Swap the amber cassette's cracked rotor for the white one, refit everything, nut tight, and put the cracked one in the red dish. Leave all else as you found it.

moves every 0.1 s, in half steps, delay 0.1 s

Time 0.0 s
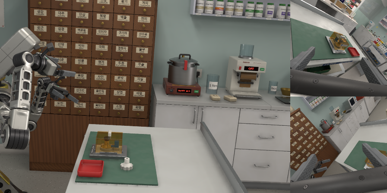C514 R420574635556522580573534440110e393626558 L411630711577524441451462421110e342682759

hold
R500494500 L500494500
R500482500e500482500 L500482500e500482500
R500466500e502466502 L500466500e498466500
R500454500e496452498 L500454500e504454500
R500450500e488446493 L500450500e510452503
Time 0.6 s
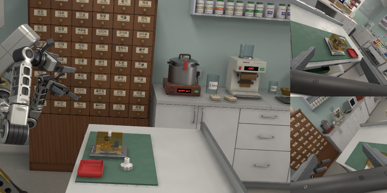C514 R421569635556522580573534440110e392622558 L411625711577524441451462421110e343678760

R500454500e494452496 L500454500e506456502
R500462500e502462500 L500462500e498462500
R500462500e502464502 L500464500e496462500
R500468500e510470505 L500468500e492466498
R500482500e515486509 L500480500e488478495
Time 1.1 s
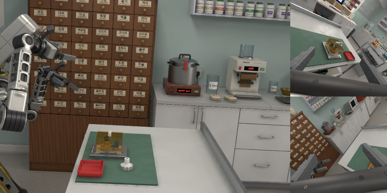C514 R420556635556522580573534440110e391608557 L411612711577524441451462421110e343664760

R500494500e508498504 L500494500
Re502500500
hold
hold
R500500502
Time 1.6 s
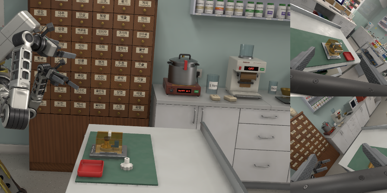C514 R420556635556522580573534440110e393608558 L411612711577524441451462421110e343663759

R506504506504492502500
R511508513506484506500
R519512523509478513500
R524514531509476517500
R528516540507476518500
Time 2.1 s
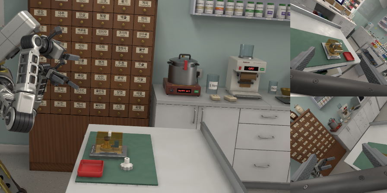C514 R424558640541521589577543454110e396611561 L411611711577524441451462421110e343663759

R528516542505480518500
R524512535501488516500
R520508529499494514500
R520508527499496514500
R526514534497498516500
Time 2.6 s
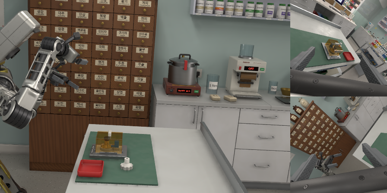C514 R431561649527525593574556463110e396606561 L411611711577524441451462421110e343663759

R533522548491502523500
R539524558484506527500
R538526560482510527500
R537530552480516525500
R534532542479518521500
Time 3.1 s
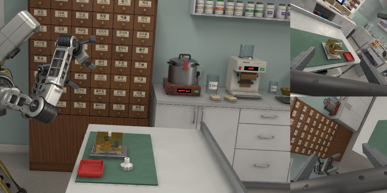C514 R441568664525544586556566450110e414603577 L411611711577524441451462421110e343663759

R532534536479518519500
R532538530479520519500
R531542524477520517500
R529546518475520515500
R529548512475520513500
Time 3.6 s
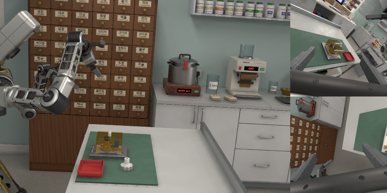C514 R449579672530566569534560428110e421598589 L411611711577524441451462421110e343663759

R532552506473518510500
R532558498471518508500
R531562492472518506500
R531566484472518504500
R533572476470516502500
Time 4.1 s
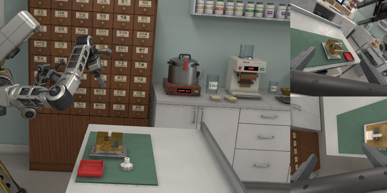C514 R457594671534582546518542411110e424597594 L411611711577524441451462421110e343663759

R536576468468516500500
R534580462468512498500
R535582456470510496500
R535580452472508492500
R533574452474506492500
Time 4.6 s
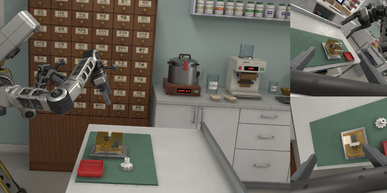C514 R468618660540591513506512401110e423602593 L411611711577524441451462421110e343663759

R526558461478504493500
R518540473486502495500
R507520486492500498500
hold
hold
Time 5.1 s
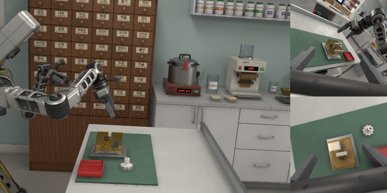C514 R472628653544590501504500400110e422605590 L411611711577524441451462421110e343663759

hold
hold
hold
R498526500500502498460
R494556502500502498460
R490576499500500498465
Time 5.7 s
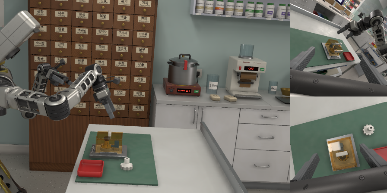C514 R471633654544590501503500400070e422607589 L411611711577524441451462421110e343663759

R488578499
R492570500
R496558502
R498544500
R500530500
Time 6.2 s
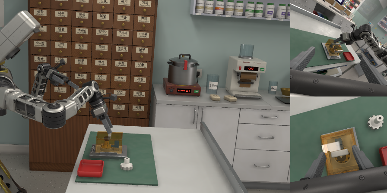C514 R469651654545589501504500400064e420614586 L411611711577524441451462421110e343663759

R500514500
hold
hold
R500500500502500500474
hold
R500500498500500500500
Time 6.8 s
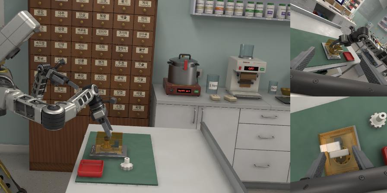C514 R469653654545589502503501400043e419615586 L411611711577524441451462421110e343663759

hold
R500496500
R500476502
R503456510e509476511
R516462541e524480541
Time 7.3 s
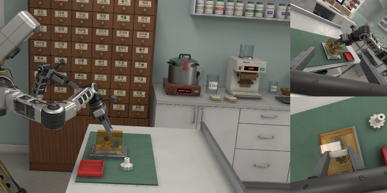C514 R470648654545589502504501400043e420612587 L411611711577524441451462421110e343663759

R528478572
R533490588
R533498588
R535502586
R533512584
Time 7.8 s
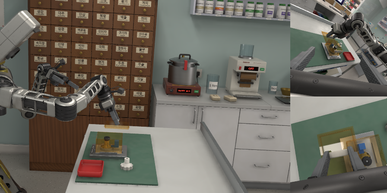C514 R478645677545590502503500400043e428611610 L411611711577524441451462421110e342663759

R528536572
R521562555
R512582531
R505590510
R502578500500500500500
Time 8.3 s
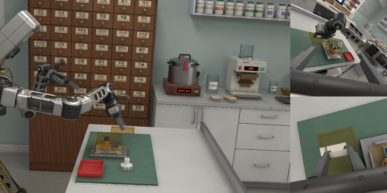C514 R483662689545589502504500400043e428618623 L411611711577524441451462421110e342663759

R500560498
R498540500
R498528500
R500514500
hold
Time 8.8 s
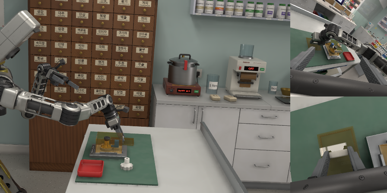C514 R483673689545589502503500400043e427623623 L411611711577524441451462421110e342663759

hold
R500500500500500500521
hold
hold
hold
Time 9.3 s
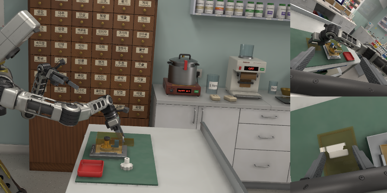C514 R483673689545589502503500400064e427623623 L411611711577524441451462421110e342663759

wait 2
R500468500
R500434500
R498414496500500498500
R499412486
R497428458
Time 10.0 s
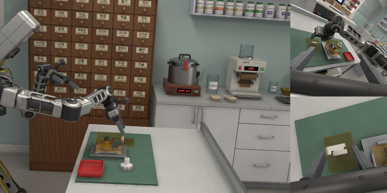C514 R483656688546589502504500400064e429615621 L411611711577524441451462421110e342663759

R490452429500500498474
R489476411
R488492405500500498500
R488502403
R487506407500500498500
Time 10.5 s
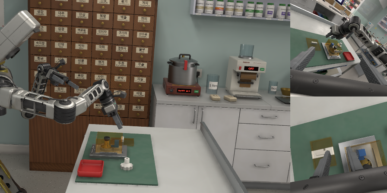C514 R480649664548588502504500400038e425614598 L411611711577524441451462422110e342663759

R490520431
R494528460
R499522482
R500508494498500500500
hold
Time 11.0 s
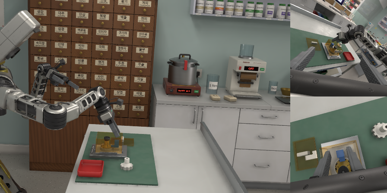C514 R478654653548587502504500400038e420615588 L411611711577524441451462421110e342663759

hold
hold
R500528502
R500554502
R502554500
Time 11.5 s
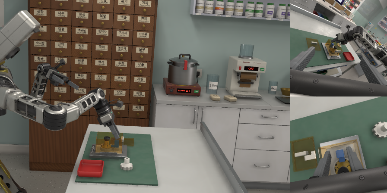C514 R478660654548588502504500400038e420617588 L411611711577524441451462421110e342663759

R502538500
R500520500
hold
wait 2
R498500500500500500476
hold
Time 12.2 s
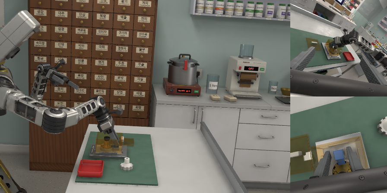C514 R479665654548587502504500400038e420619588 L411611711577524441451462421110e342663759

R500500500
hold
R500488500
R500466500500500500495
R500440500e506472500
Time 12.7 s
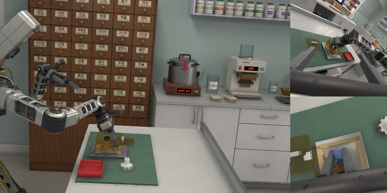C514 R478663654548588502504500400019e420618588 L411611711577524441451462421110e342663759

R502420500
R512414499
R532418498
R556440497
R578468499
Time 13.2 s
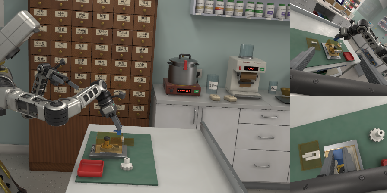C514 R483642654548588502504500400019e423610592 L411611711577524441451462421110e343663759

R592492497
R596506496
R584530497
R562560498
R538584498
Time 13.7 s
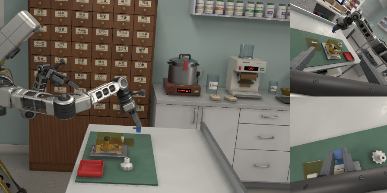C514 R506644653548588502504500400019e427610605 L411611711577524441451462421110e343663759

R516594499
R504590498
R500572498
R500552500
R500536502
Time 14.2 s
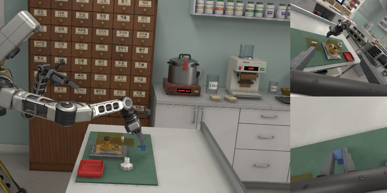C514 R510666652548587502504500400019e427619607 L411611711577524441451462421110e343663759

R498522500
R498508500
hold
hold
R500500500500500500519
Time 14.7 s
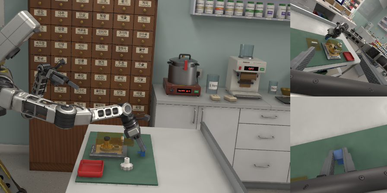C514 R510670652549587502504500400019e426620607 L411611711577524441451462421110e343663759

hold
hold
hold
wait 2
R500474500502504502500
R500446500504510504500
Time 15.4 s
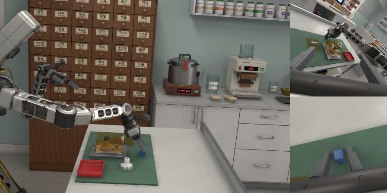C514 R510668652548588502503500400038e427619607 L411611711577524441451462421110e343663759

R498438500506520506500
R498446498506528508500
R498448498507532510500
R494448500507532510500
R488454499507532510500
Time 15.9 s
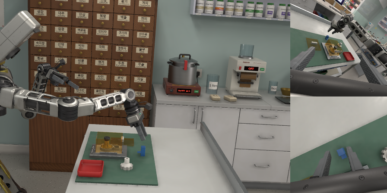C514 R509652652540591496477506403038e429611613 L411611711577524441451462421110e343663759

R482462499507532510500
R474470498507532510500
R468476500507532510504
R462484500507532510500
R456490499507532510500
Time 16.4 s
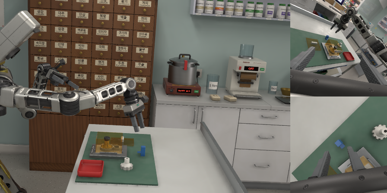C514 R501644652529595492448509415042e429608614 L411611711577524441451462421110e343663759

R450496499507534510500
R444500501509534511500
R442502503509532511500
R444502501507532512500
R444500501507532512500
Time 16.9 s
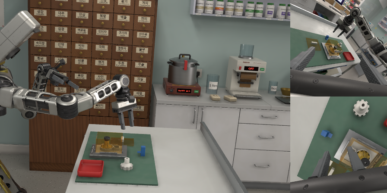C514 R486644652517598492423508436042e428610607 L411611711577524441451462421110e343663759

R444500503507532510500e494500474
R446502503507532510500e494490472
R450502503509532511500e495490476
R456502503509534511500e493492476
R462504502509532513500e493492478
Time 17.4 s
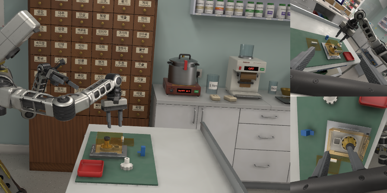C514 R472644653506600497407504464042e426609600 L411611711577524441451462421110e342663759

R466518502507526510500e493492478
R470528502506522508500
R482520501
hold
R500500502500500500500
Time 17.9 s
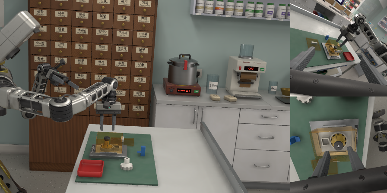C514 R466648653500600500402500479042e425609596 L411611711577524441451462421110e343663759

hold
R500504500
R500520498
R500538498
R500544500
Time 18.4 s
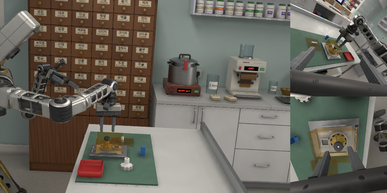C514 R466653653500600500402500479042e424611595 L411611711577524441451462421110e343663759

R502540500
R500532500
R500524500
R500512500
hold
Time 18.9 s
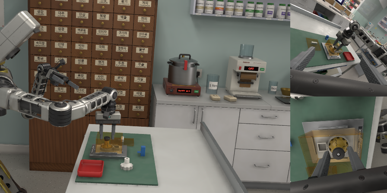C514 R466661653500600500402500479042e424614595 L411611711577524441451462421110e343663759

R500500500
hold
R500500500500500500460
R500500500500500500460
R500500500500500500472
hold
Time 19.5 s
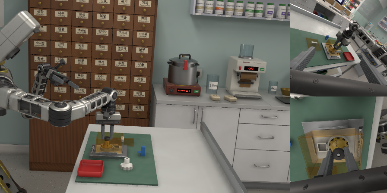C514 R466661653500600500402500479026e424614595 L411611711577524441451462421110e343663759

R500500500500492500500
R500500500500454500500
R500500500500412500500
R500500500500394500500
R500500500500390500500
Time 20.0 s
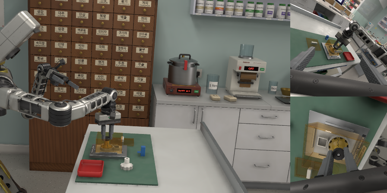C514 R466661653500600500427500431025e424614595 L411611711577524441451462421110e343663759

R500500500500390500500
R502500500500390498500
R502500500500390498500
R502500502500390500500
R502500502500390500500
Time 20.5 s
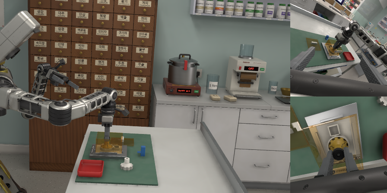C514 R466661653500600500523500403025e424613595 L411611711577524441451462421110e343663759

R502498502502390500500
R502498502502390500500
R502498502502390500500
R502498502502390500500
R500498502502390500500e500490498
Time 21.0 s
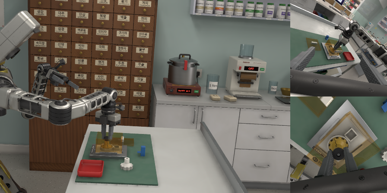C514 R466661653500600500592500461025e424613595 L411611711577524441451462421110e343663759

R500498502502390500500
R500498502502390500500
R500498502500390500500
R500498502500390500500
R500498502502390500500
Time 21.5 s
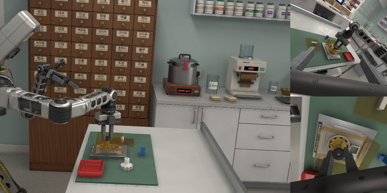C514 R466660653500600500580500560025e424611595 L411611711577524441451462421110e342663759

R500498502500390500500
R500498502500390500500
R500498502500392500500
R500498502500392500500
R500498502500394500500
